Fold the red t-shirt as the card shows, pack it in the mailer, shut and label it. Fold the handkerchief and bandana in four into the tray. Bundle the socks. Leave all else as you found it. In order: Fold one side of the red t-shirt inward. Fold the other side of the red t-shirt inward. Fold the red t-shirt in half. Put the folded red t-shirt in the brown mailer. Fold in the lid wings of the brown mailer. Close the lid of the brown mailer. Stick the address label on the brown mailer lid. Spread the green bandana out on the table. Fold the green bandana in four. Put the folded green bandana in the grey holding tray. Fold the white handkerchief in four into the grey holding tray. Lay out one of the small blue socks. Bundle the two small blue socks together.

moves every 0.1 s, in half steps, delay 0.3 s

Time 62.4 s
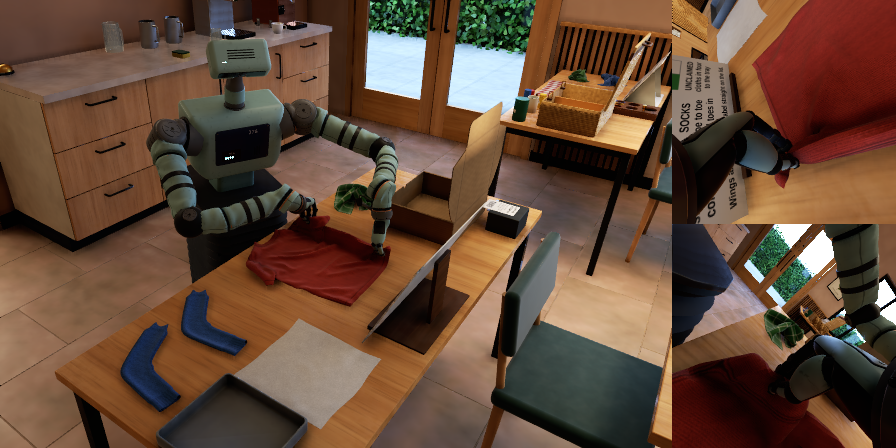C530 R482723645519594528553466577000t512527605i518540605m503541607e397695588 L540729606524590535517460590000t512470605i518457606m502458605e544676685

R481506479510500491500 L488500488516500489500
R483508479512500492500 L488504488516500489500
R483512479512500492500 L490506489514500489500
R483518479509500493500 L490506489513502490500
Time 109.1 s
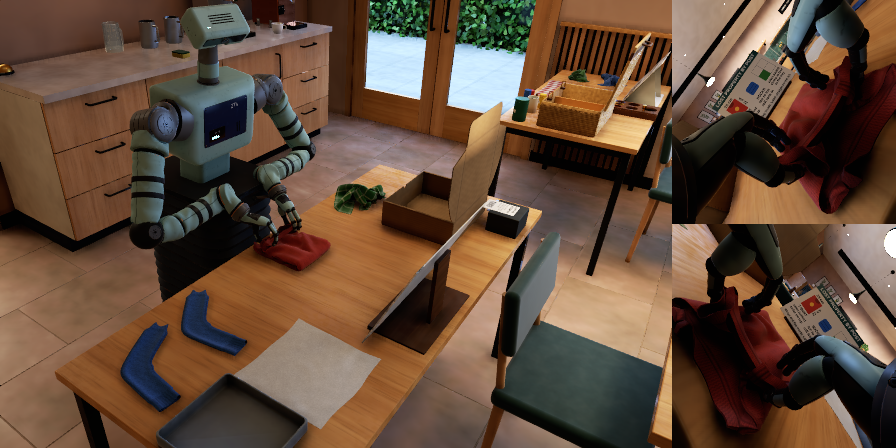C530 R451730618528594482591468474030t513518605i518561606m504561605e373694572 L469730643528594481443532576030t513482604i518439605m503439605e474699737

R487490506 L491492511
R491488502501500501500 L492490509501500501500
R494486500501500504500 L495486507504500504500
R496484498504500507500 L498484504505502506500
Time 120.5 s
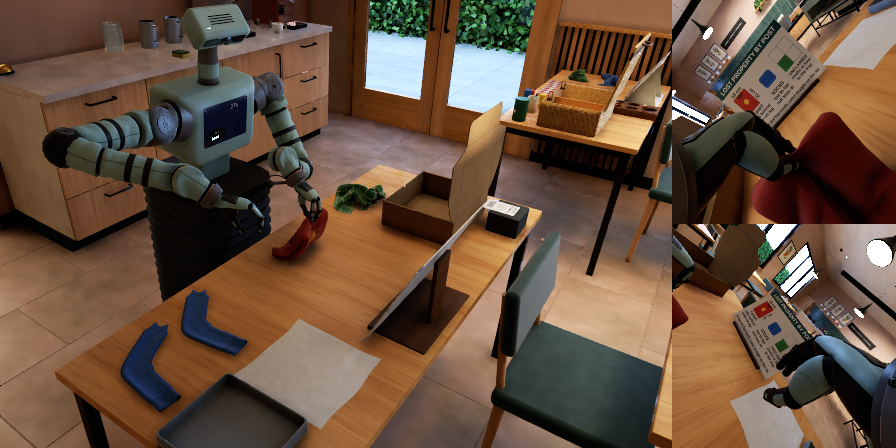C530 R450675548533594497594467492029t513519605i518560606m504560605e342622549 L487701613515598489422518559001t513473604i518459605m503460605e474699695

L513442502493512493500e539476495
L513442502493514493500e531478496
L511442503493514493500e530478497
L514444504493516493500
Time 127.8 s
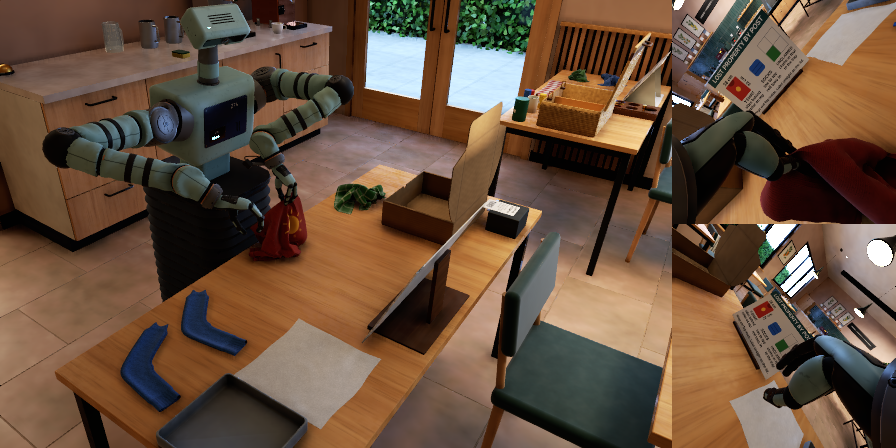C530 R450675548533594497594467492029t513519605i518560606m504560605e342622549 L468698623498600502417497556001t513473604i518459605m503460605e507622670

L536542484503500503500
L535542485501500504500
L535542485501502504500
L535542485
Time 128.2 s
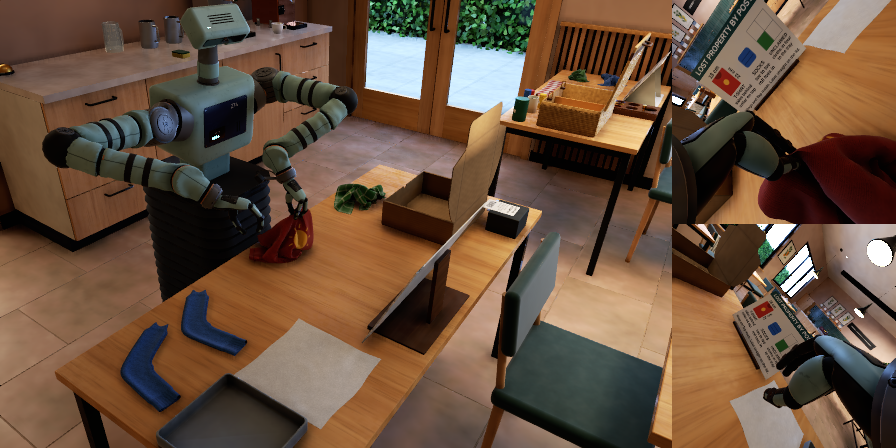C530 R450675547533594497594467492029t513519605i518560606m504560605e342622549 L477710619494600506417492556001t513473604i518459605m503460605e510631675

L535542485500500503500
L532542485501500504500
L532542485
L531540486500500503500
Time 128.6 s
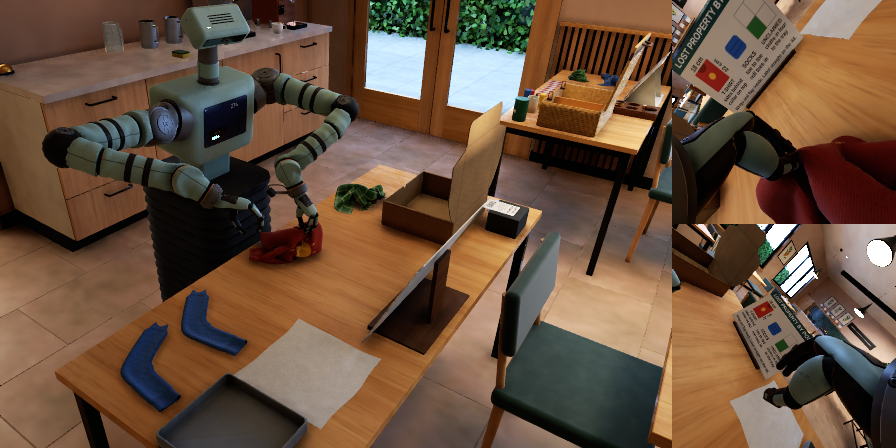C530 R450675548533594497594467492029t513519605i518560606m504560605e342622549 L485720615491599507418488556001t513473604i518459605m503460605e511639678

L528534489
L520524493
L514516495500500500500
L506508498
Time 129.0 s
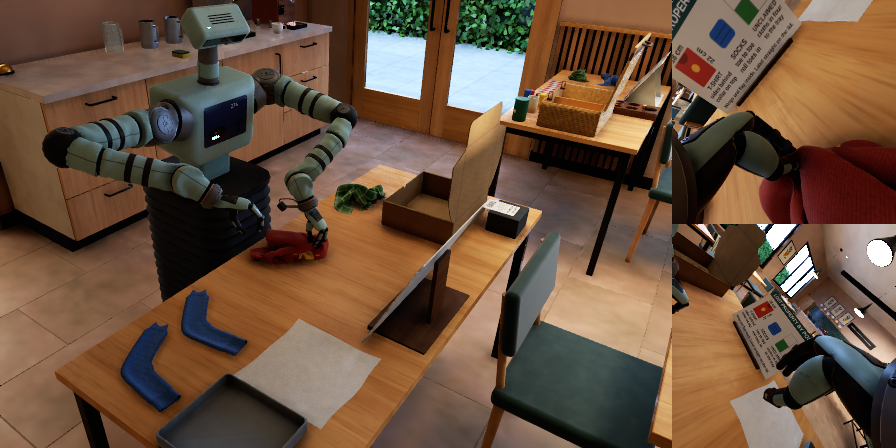C530 R450675547533594497594467492029t513519605i518560606m504560605e342622549 L491729611489599508418486556001t513473604i518459605m503460605e510646678

hold
hold
L500496503
hold
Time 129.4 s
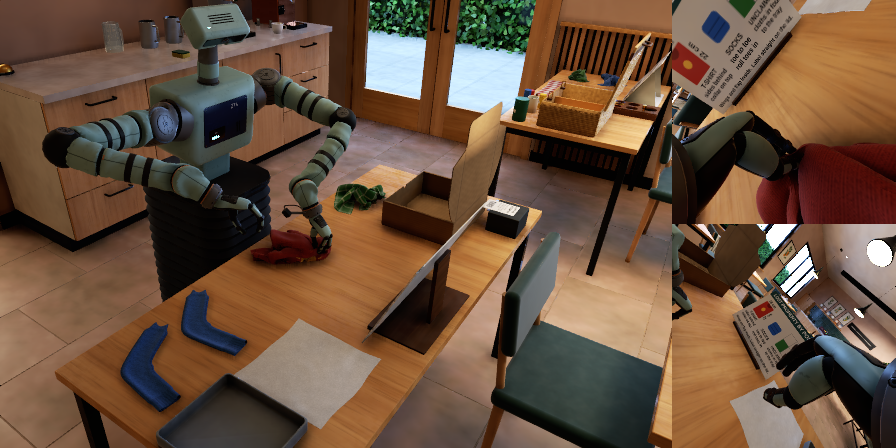C530 R450675547533594497594467492029t513519605i518560606m504560605e342622549 L493731611489599508418486556001t513473604i518459605m503460605e509648678

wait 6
L500498503t504468484i497521488m501509494
L500500503t502485494i499502498m500495499
Lt500507500i500482501m500483501
Lt500516500i500476500m499475500
Lt500521501i500476499m500478500
Lt500513500i500486499m500487499
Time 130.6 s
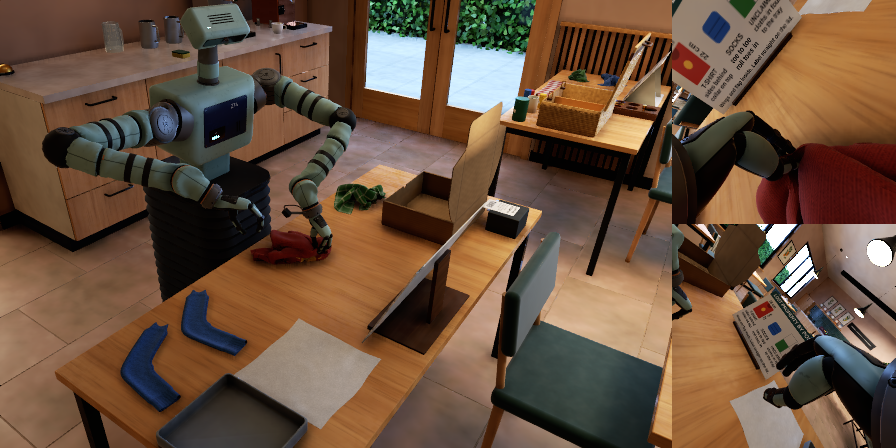C530 R450675548533594497594467492029t513519605i518560606m504560605e342622549 L493731611489599508418486556003t513471604i518457605m504456605e509648678

Lt500505500i500495500m500496500
hold
hold
L498494504i500501500
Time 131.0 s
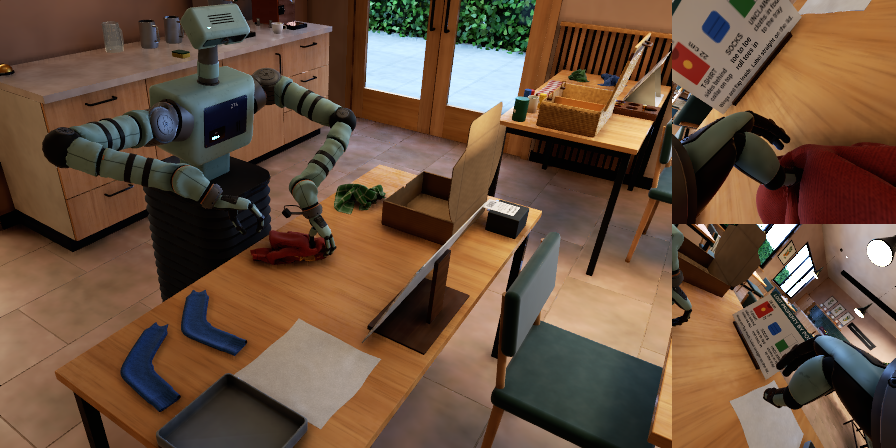C530 R450675547533594497594467492029t513519605i518560606m504560605e342622549 L493731611489599508418486556044t513489604i518432605m503433605e509648678

L500486503
L500476503
L500464503
L503456503t500499500
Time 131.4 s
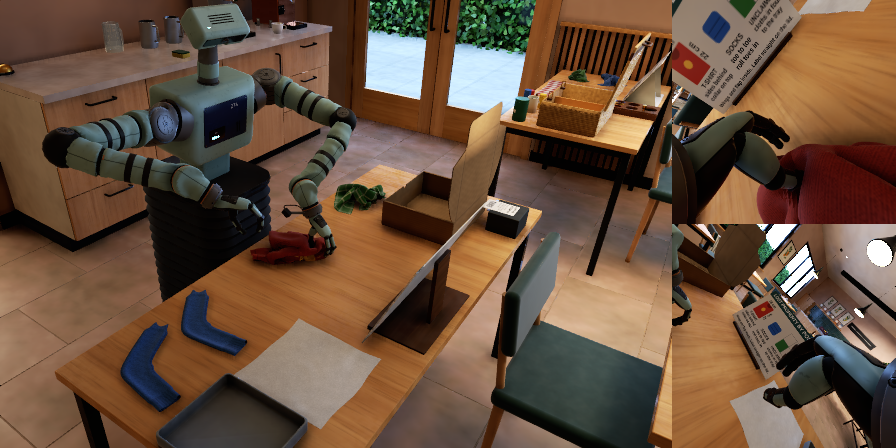C530 R450675547533594497594467492029t513519605i518560606m504560605e342622549 L493730611489599508418486556044t513489604i518433605m503433605e510647678

L502456506e508468503
L502460509e508468503
L508464515499504499500e510472515
L513466521499508499500
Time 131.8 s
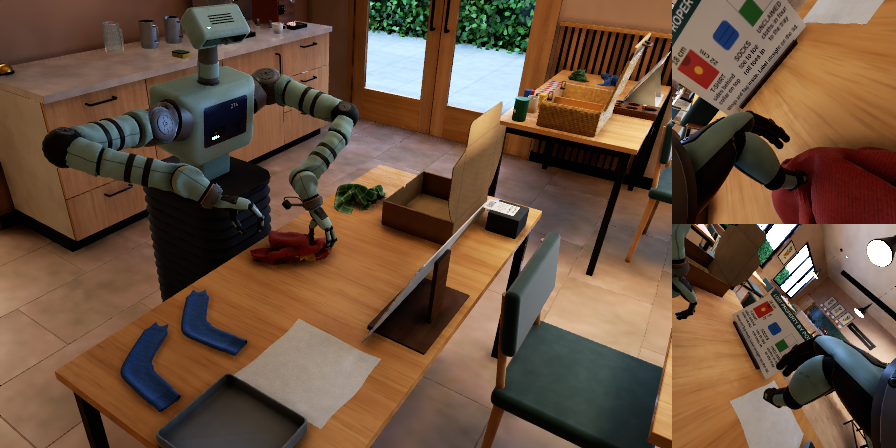C530 R450675548533594497594467492029t513519605i518560606m504560605e342622549 L493722611489599508418486556043t513489604i518433605m503433605e511641680

R498496504499500499500 L515466529499512499500
L518470535497514497500
L523472541495518497500
L526476547495520497500
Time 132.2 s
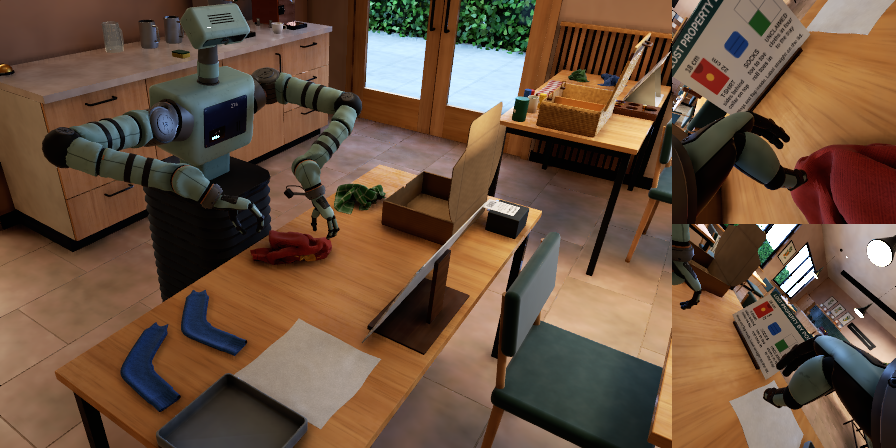C530 R450675547534594497594466492029t513519605i518560606m504560605e342622549 L496715615491599507422488561043t513488604i518433605m503433605e515635685

L528480555496522496500
L532482560495526494500
L533486559493526495500
L529490557493524495500
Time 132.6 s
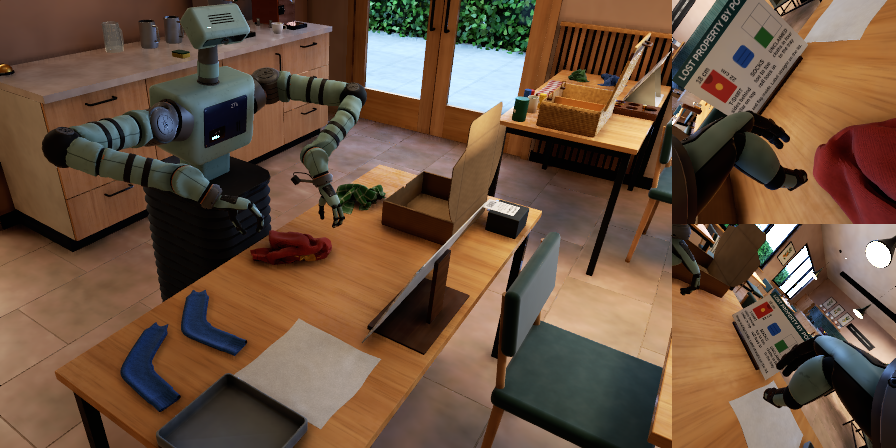C530 R450675548534594497594466492029t513519605i518560606m504560605e342622549 L501710625495600505432493573043t513488604i518433605m503433605e519631700

L523494547496520496500e499484559
L518496532497514497500
L509498516499508499500
L502498506
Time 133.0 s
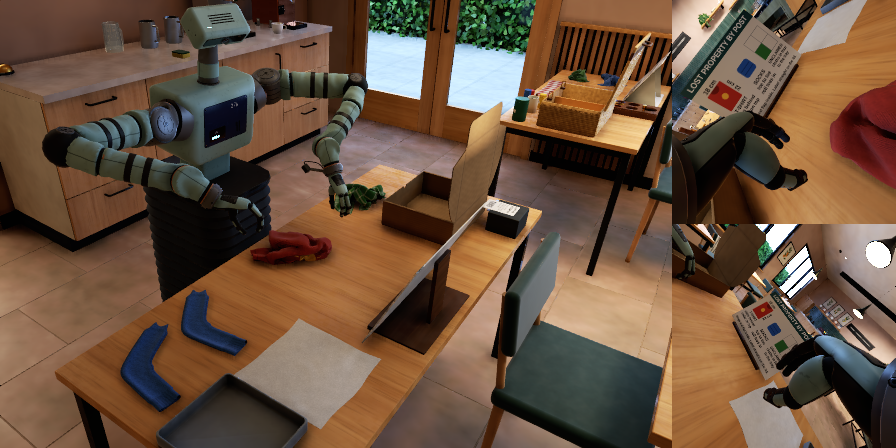C530 R450675548534594497594466492029t513519605i518560606m504560605e342622549 L508708637499600501446499584043t513488604i518433605m503433605e520628718

R499498501
hold
R498498504500498500500t500498500i500502500m500503500
R498502513500496503500t500492500i500508500m500508500
R499508523500492506500t500491500i500509500m500509500
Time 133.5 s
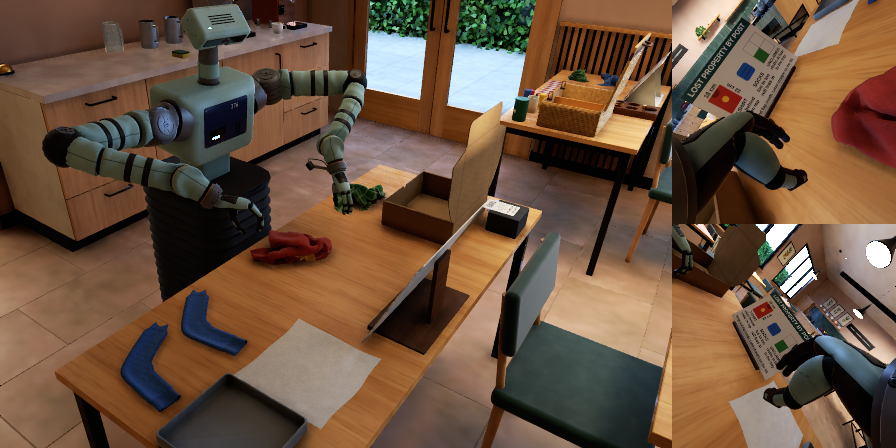C530 R450675548534594497594466492029t513519605i518560606m504560605e342622549 L509708639500600500449500586043t513488604i518433605m503433605e520627720

R499518535501486507500
R499524547500482508500
R497528554499480511500t500498500
R498530558498480513500
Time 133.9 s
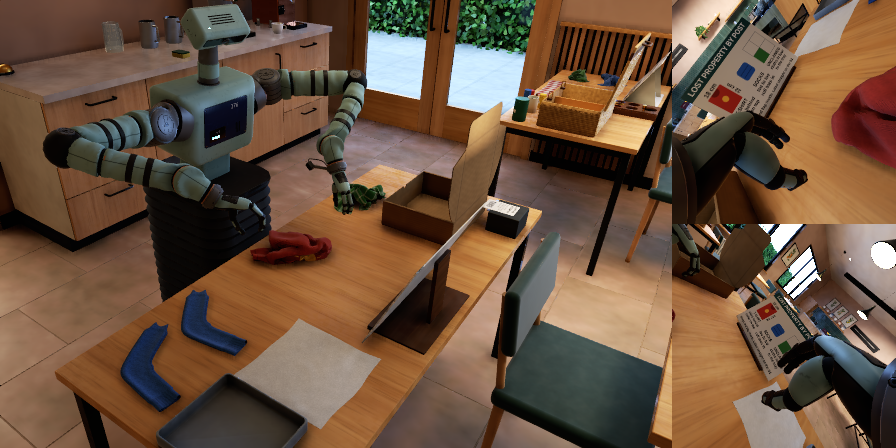C530 R449677551531595499595469497043t513512605i518568606m504568605e343624548 L509708639500600500449500586043t513488604i518433605m503433605e520627720

R499532562498480513500
R499530562499478511500
R499530562499478511500
R501530561499480511500
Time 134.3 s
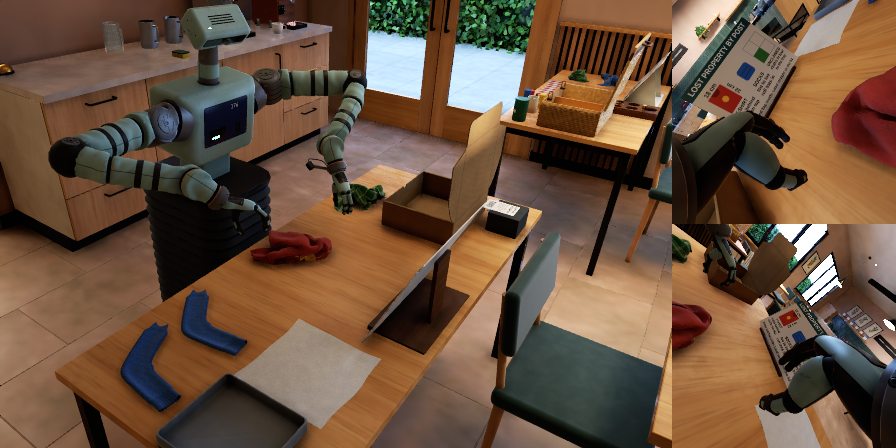C530 R449686564522598502597478514048t513509605i518569606m504569605e347631546 L509708639500600500449500586043t513488604i518433605m503433605e520627720

R501530561500480508500
R502528562498480507500
R501528564498482507500
R502528562498482507500
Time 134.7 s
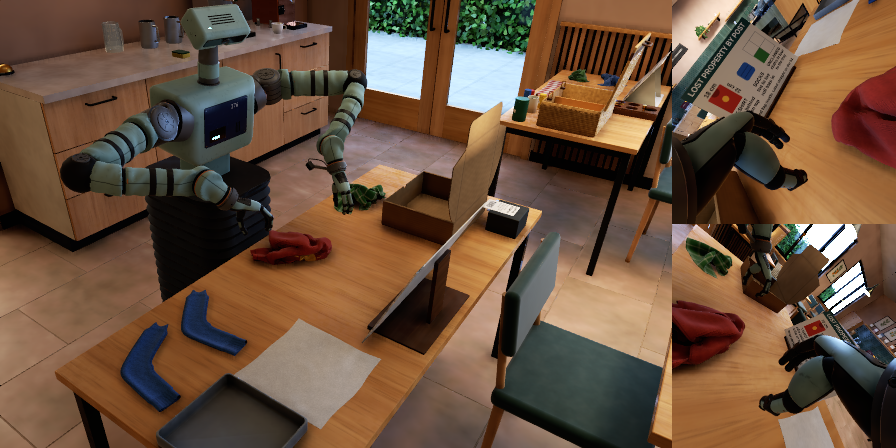C530 R449692576514599504595485527048t513509605i518569606m504569605e354640544 L510708639500600500449500586043t513488604i518433605m503433605e520627720

R502526562498482507500
R503526564498482504500
R505524568498480504500
R504522571496480504500
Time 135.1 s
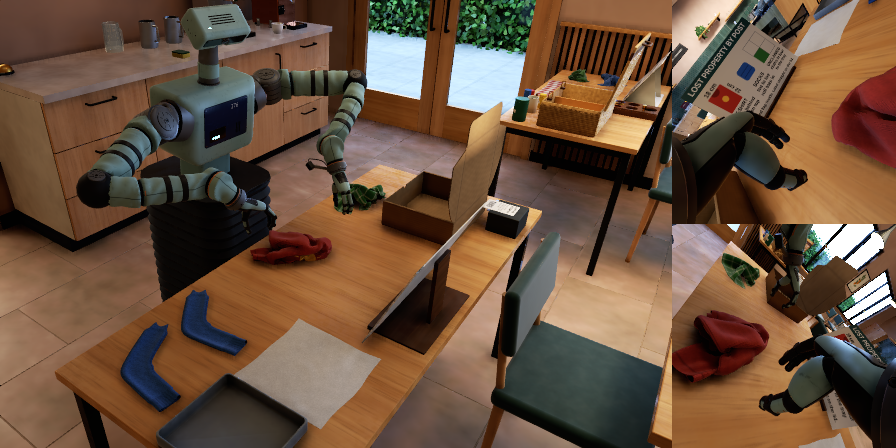C530 R450700590508600504591491541048t513509605i518569606m504569605e362650544 L510708639500600500449500586043t513488604i518433605m503433605e520627720

R506520573497480503500
R506520573498480504500
R507520571498482504500
R506522570497482503500
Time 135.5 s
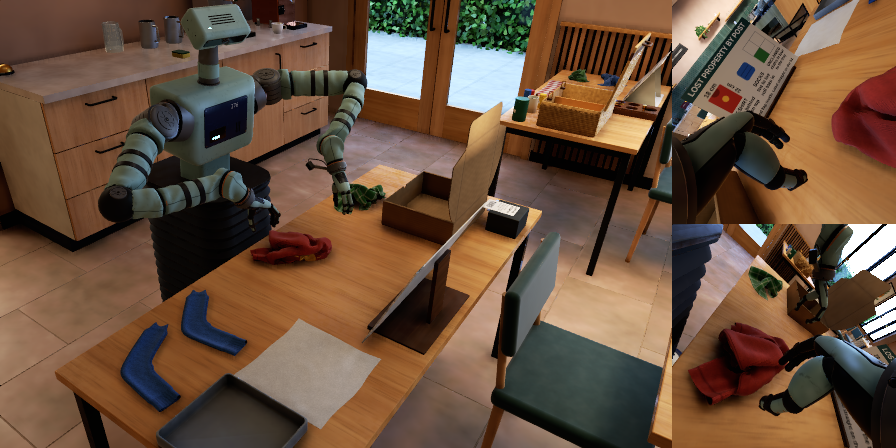C530 R451706605504600503584495555048t513509605i518569606m504569605e374661546 L510708639500600500449500586043t513488604i518433605m503433605e520627720

R505522565497484503500
R505524563498486504500
R504528555500490503500
R503532548500494500500
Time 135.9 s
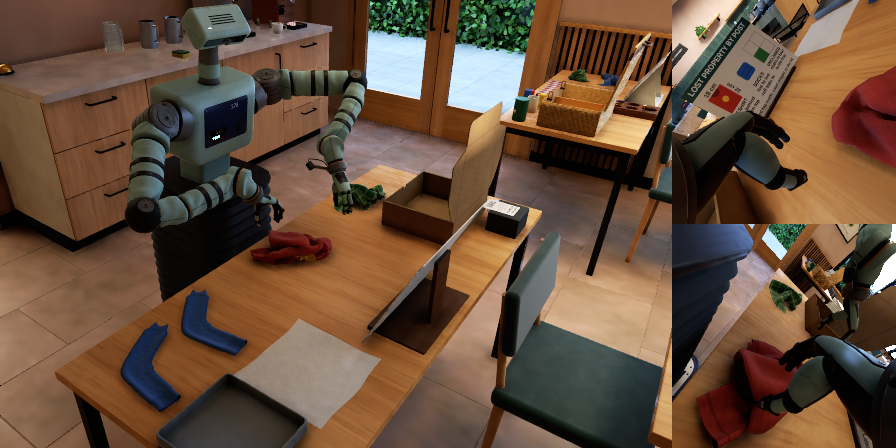C530 R453712622501600501574499567048t513509605i518569606m504569605e386670552 L510708639500600500449500586043t513488604i518433605m503433605e520627720

R502540541500496500500
R501550534
R497552521
R498550507
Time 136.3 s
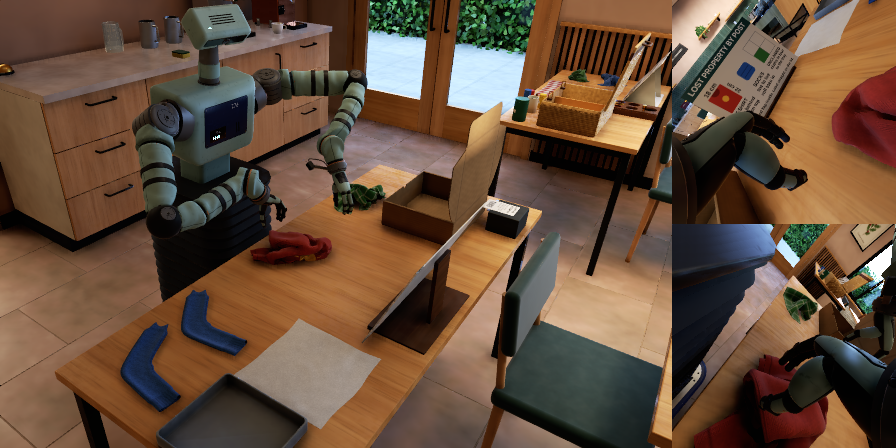C530 R454719632499600500570500571048t513509605i518569606m504569605e393679559 L510708639500600500449500586043t513488604i518433605m503433605e520627720

R499540501
R499526501
R497512500
R497502500
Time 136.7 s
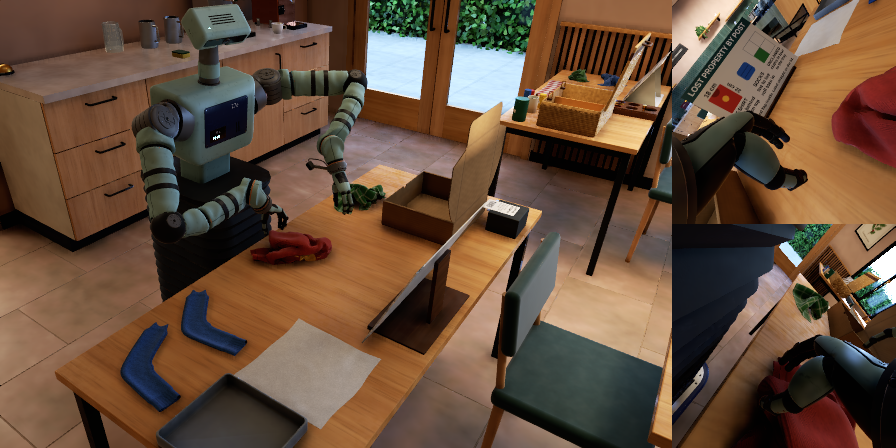C530 R454730636499600500570500571048t513509605i518569606m504569605e391685563 L510708639500600500449500586043t513488604i518433605m503433605e520627720

hold
hold
hold
hold
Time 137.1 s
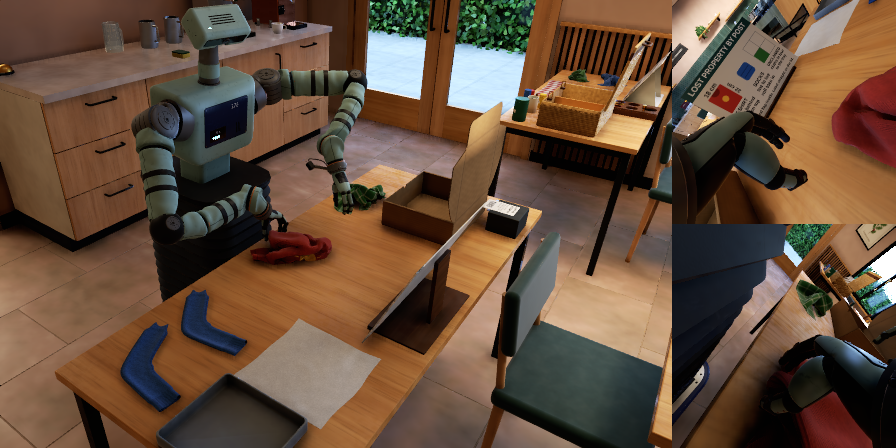C530 R454733636499600500570500571048t513509605i518569606m504569605e390685564 L510708639500600500449500586043t513488604i518433605m503433605e520627720

R497498497
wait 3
Rt500504500i500495500m500495500
hold
Rt500505500i500495500m500495500
Rt500504500i500494500m500495500
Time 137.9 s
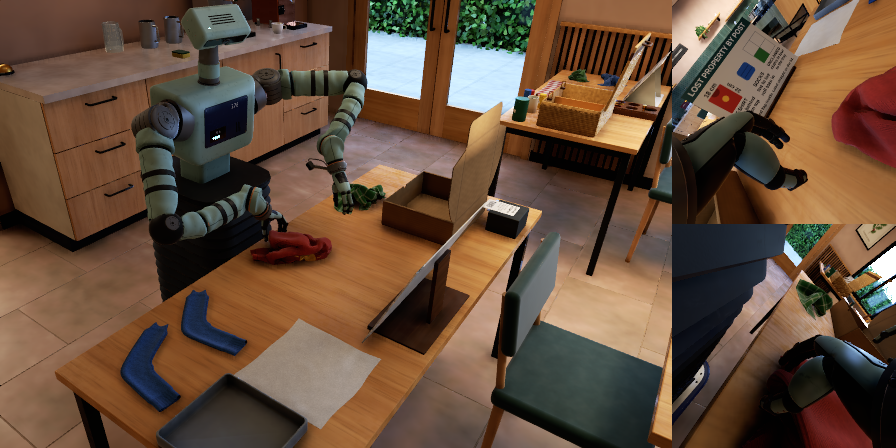C530 R454733635499600500570500571046t513510605i518569606m504568605e390685564 L510708639500600500449500586043t513488604i518433605m503433605e520627720

Rt500504500i500494500m500495500
Rt500505500i500494500m500495500
Rt500505500i500494500m500495500
Rt500505500i500494500m500495500
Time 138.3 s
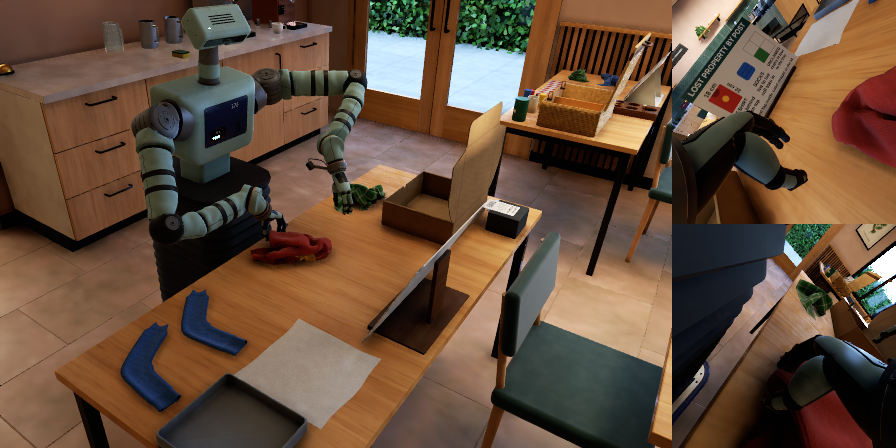C530 R454733635499600500570500571034t513515605i518561606m504562605e390685564 L510708639500600500449500586043t513488604i518433605m503433605e520627720

Rt500505500i500494500m500495500
Rt500506500i500494500m500495500
Rt500506500i500494500m500495500
Rt499506500i500494500m500495500
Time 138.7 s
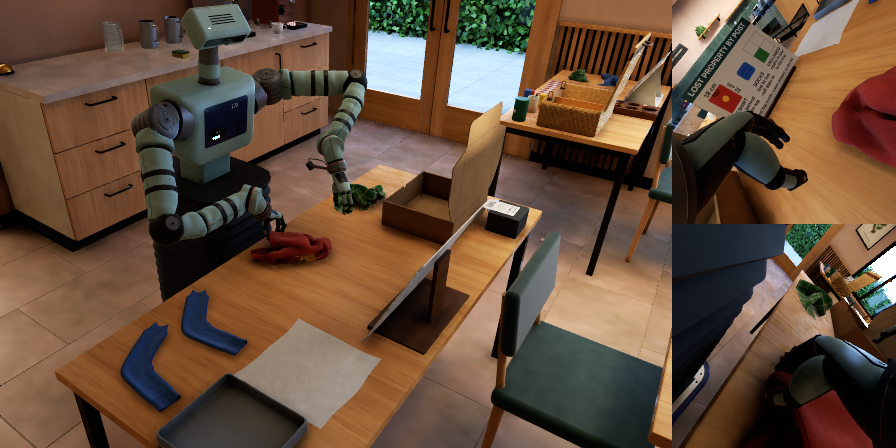C530 R454733635499600500570500571022t513520605i518554606m504556605e390685564 L510708639500600500449500586043t513488604i518433605m503433605e520627720

Rt499506500i500493500m500495500
Rt500506500i500493500m500495500
Rt500506500i500493499m500495500
Rt500507500i500493498m500495500
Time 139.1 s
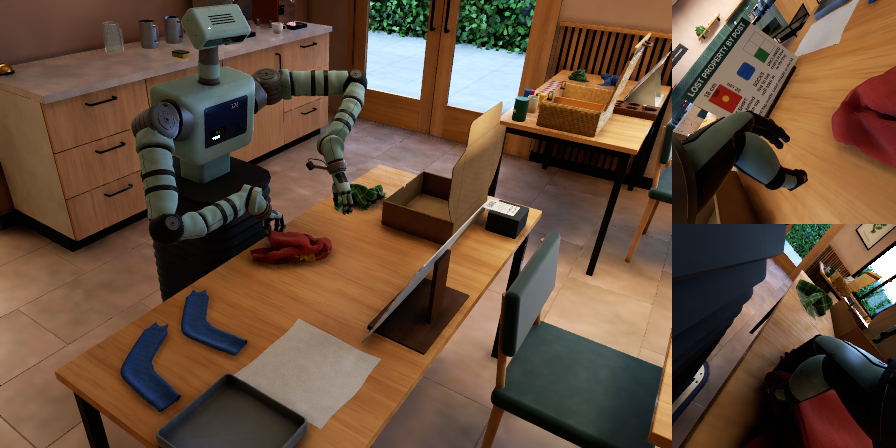C530 R454733635499600500570500571008t513527605i518547606m504550605e390685564 L510708639500600500449500586043t513488604i518433605m503433605e520627720

Rt500507499m500495499
Rt500509499m500494500
Rt500504499i499497499m500494500
Rt500506498m500496499
